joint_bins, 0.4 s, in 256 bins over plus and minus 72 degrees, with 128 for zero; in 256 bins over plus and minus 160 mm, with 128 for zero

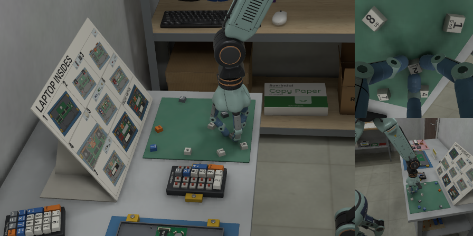R joints -5 30 117 -1 27 -163, 417 42 19, -1 0 -100, -98 19 1, 18, tips 0 -17 146, 14 8 147, -15 9 146. Torso joints 290. Base. Camera 338 1250 960, 14 -80 -59, -99 -12 -8

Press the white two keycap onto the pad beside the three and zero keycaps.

128 128 128 128 128 128 1 128 129 128 126 127 127 129 127 127 128 128 128 128
